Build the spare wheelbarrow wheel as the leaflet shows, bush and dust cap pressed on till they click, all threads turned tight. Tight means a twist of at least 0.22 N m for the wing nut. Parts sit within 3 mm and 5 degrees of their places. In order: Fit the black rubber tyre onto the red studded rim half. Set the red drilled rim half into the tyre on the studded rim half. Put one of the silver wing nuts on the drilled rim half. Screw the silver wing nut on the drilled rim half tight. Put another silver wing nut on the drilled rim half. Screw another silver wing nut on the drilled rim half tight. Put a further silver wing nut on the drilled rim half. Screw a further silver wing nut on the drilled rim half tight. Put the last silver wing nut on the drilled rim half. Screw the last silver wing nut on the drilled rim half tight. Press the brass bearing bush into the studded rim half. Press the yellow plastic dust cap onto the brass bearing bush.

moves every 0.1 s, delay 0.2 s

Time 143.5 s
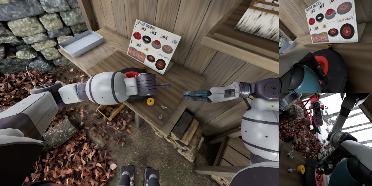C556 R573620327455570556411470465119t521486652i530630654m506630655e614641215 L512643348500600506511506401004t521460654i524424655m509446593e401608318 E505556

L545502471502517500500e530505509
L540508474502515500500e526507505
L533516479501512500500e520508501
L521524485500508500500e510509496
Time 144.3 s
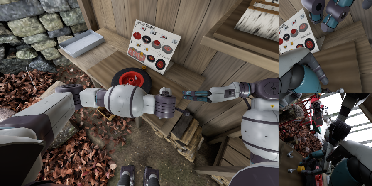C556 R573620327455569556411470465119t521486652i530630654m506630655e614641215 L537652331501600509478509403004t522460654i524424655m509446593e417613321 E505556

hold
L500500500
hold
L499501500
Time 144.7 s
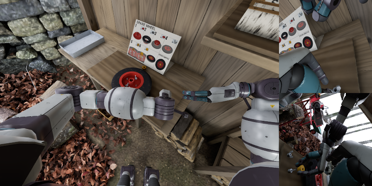C556 R573620327455569556411470465119t521486652i530630654m506630655e614641215 L537655331502600509478509403004t522460654i524424655m509446593e416615319 E505556

L499503501
L499506501
L499510501500499500500
L499512500
L500510500500499500500
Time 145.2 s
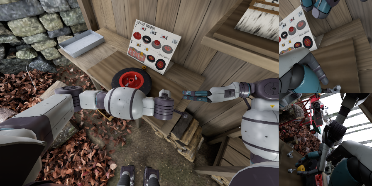C556 R573620327455569556411470465119t521486652i530630654m506630655e614641215 L537657331502600509478509403004t522460654i524424655m509446593e416615318 E505556

L500507501
hold
hold
L500500499
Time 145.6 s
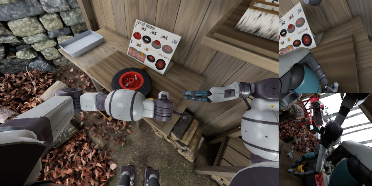C556 R573620327455569556411470465119t521486652i530630654m506630655e614641215 L537661332502600509480509402004t522460654i524424655m509446593e415617317 E505556

hold
hold
hold
Lt500495500i501504500
Lt500493500i501505500
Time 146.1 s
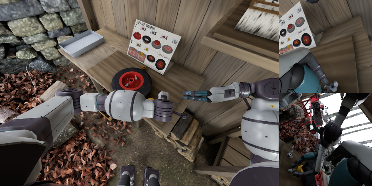C556 R573620327455569556411470465119t521486652i530630654m506630655e614641215 L537661331502600509480509402004t522460654i524424655m509446593e415617317 E505556

Lt500493500i501506500
Lt500494500i501506500
Lt500495500i501506500
Lt500497499i500503499
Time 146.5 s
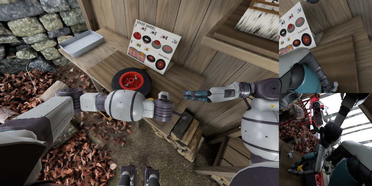C556 R573620327455569556411470465119t521486652i530630654m506630655e614641215 L537661331502600509480509402000t522453654i525430655m509446593e415617317 E505556

Lt500494497i500506497m500500497
Lt501492497i501507497m500501496
L500498500m500501496
L500495500i501508498m500500496
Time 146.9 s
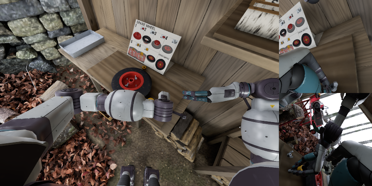C556 R573620327455569556411470465119t521486652i530630654m506630655e614641215 L537661331502600509480509402000t521451653i524431655m509446591e415617317 E505556

L500487500m500500496e501494506
L500477500m500500496e503491509
L499466502500501500500e501487512
L497460504500504500500m500500496e497483513
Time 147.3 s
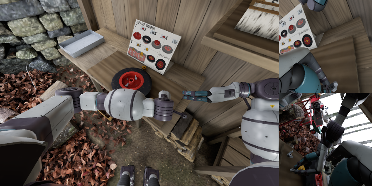C556 R573620327455569556411470465119t521486652i530630654m506630655e614641215 L537656331502600509480509402000t521451653i524432655m509446585e416615319 E505556

L492463508500508500500e487478513
L488472513500513501500m500500496e473473510
L482483518500520501500e457468505
L476491524499527500500m500499498e441462498
